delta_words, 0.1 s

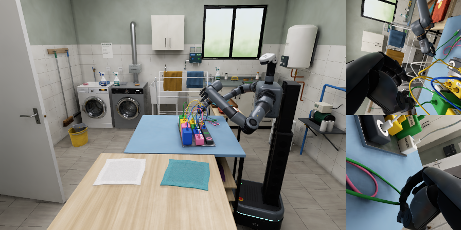R 272 687 1945, -33 90 29, -82 -12 -56, 0, tips 17 37 108, 24 50 109, 6 45 63, -14 43 56. L 238 416 1542, -54 75 38, -29 26 -92, 36, tips 17 -20 124, 26 -73 125, 6 -73 125, -15 -73 121. Base. Camera 736, 0 34 94, 100 0 0

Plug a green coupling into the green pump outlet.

R right 9 up 35 near 3 ccw 2 open 1t502509495i500493495m500500500r500500500 L right 0 close 1t500500500i500499500m500500500r500500500 B500500500
